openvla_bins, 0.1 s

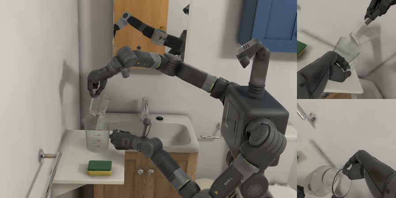R -236 -17 1436, -27 81 52, -93 -9 -35, 0, tips 15 41 124, 17 52 125, 6 45 63, -10 42 56, -22 41 51. L -137 153 1520, -26 -15 96, 97 1 26, 4, tips 16 -37 124, 21 -56 126, 5 -57 125, -13 -55 121, -28 -52 109. Camera 808, 6 -92 -38

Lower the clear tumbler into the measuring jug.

128 128 128 129 127 128 1 128 128 128 128 128 128 128 128 128 128 128 128 128 128 128 128 128 128 128 128 128 0 128 128 128 128 128 128 128 128 128 128 128 128 128 128 128
